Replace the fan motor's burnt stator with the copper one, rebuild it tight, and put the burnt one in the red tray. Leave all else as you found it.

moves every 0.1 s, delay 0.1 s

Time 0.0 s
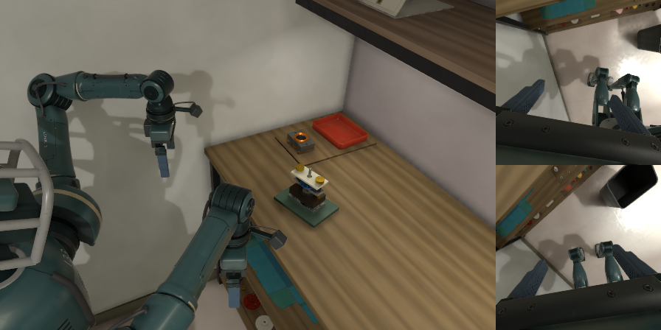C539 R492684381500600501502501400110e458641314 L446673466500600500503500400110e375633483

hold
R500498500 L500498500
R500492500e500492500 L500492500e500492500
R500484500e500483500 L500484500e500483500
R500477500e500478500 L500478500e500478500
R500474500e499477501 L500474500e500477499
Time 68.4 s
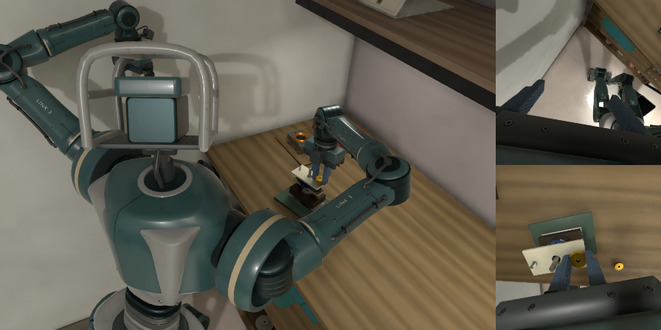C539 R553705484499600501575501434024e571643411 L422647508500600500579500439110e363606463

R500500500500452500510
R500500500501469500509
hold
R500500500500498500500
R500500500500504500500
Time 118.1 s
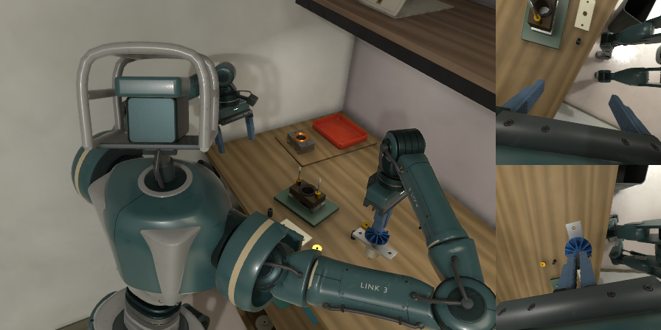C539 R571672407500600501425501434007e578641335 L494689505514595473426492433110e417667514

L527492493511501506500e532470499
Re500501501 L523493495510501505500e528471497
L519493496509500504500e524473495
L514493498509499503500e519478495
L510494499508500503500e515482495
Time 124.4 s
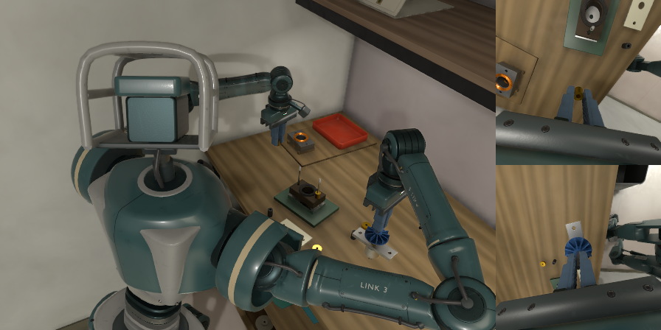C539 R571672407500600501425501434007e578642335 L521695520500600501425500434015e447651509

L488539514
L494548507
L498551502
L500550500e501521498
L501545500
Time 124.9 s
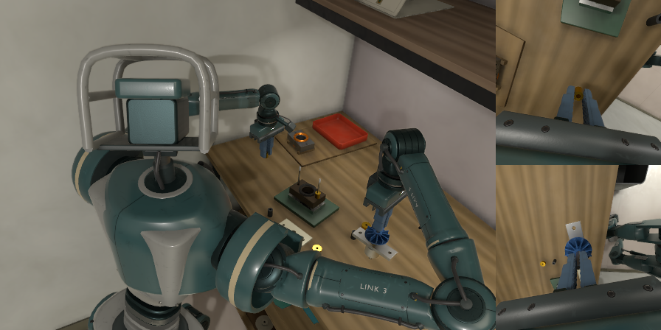C539 R571672407500600501425501434007e578642335 L514717527499600501425500434015e441662511

L500534500
L500523499
L500514500
L500511500
L500506500
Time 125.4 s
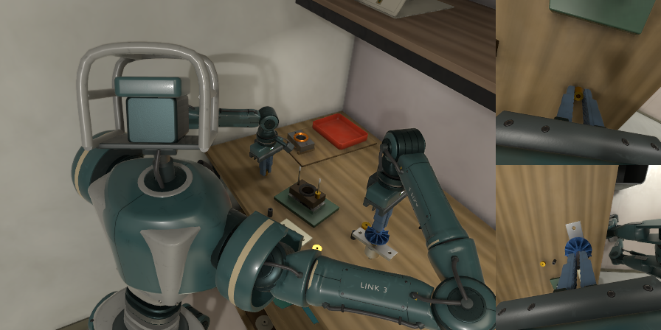C539 R571672407500600501425501434007e578641335 L515733527499600501425500434015e442669510

L500501500500500500517
hold
L500500500
L500500500
hold
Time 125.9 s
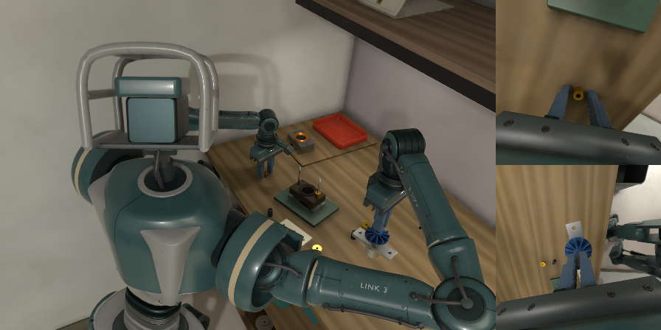C539 R571672407500600501425501434007e578641335 L515735527499600501425500434032e442670510

hold
L500491500
L500480500
L500468500
L499461500
L500457500e499477503
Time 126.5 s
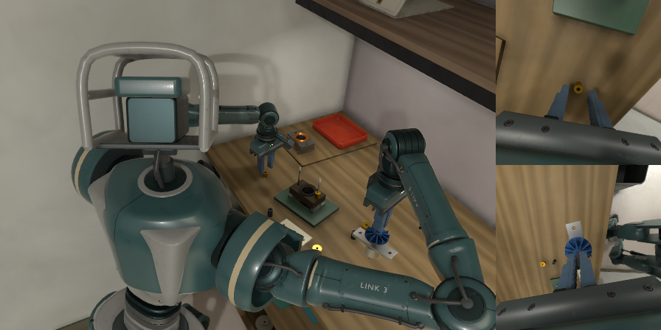C539 R571672407500600501425501434007e578641335 L515729527499600501425500434032e442666511

L500457499
L501457498
L504459495
L512468486
L520479477
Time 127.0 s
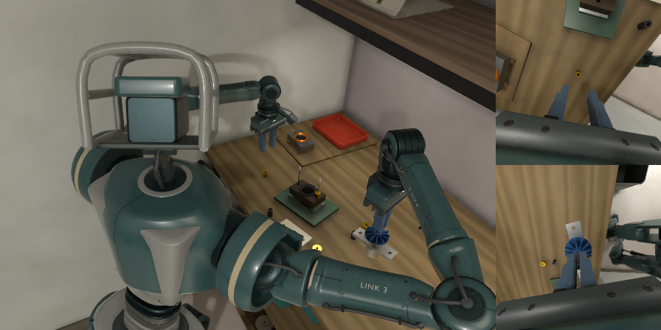C539 R571672407500600501425501434007e578641335 L515704526499600501425500434032e442655511

L528489469
L532496463e531495486
L534500460e533495483
Re500498500 L535501460
L535500460
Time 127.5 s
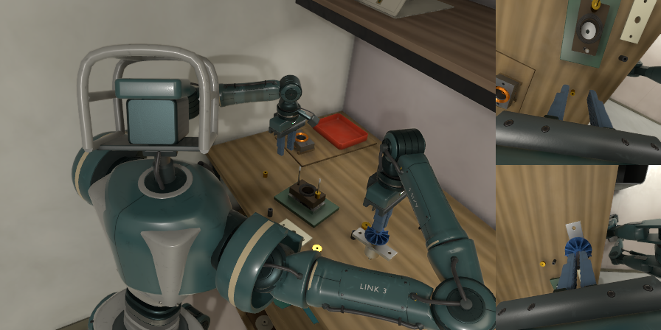C539 R571672407500600501425501434007e578642335 L530698509499600501425500434032e456652505

L534500460
L533502462
L530502466
L522504475
L514506484
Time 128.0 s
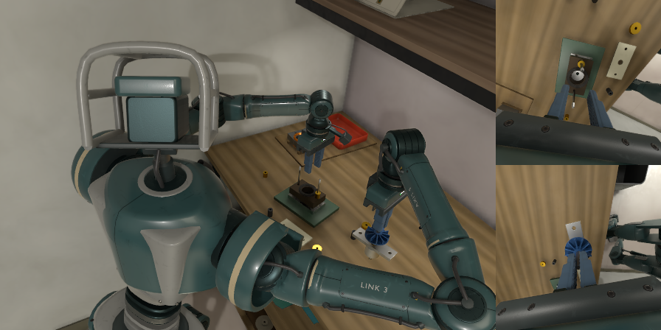C539 R571672407500600501425501434007e578641335 L549699488499600501425500434032e474651491

L507505493
hold
hold
hold
L500506500
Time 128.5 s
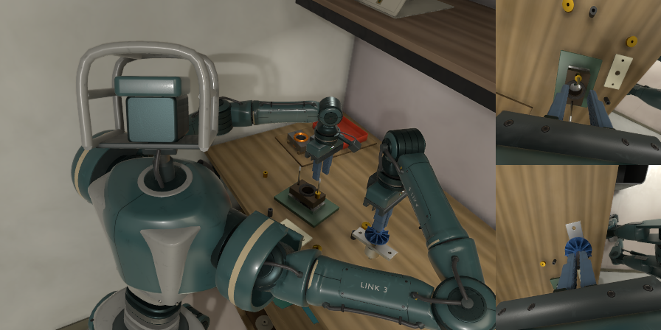C539 R571672407500600501425501434007e578641335 L553700484499600501425500434032e478652487

L500514500
L500522500
L500527500
L500529500
L499528500
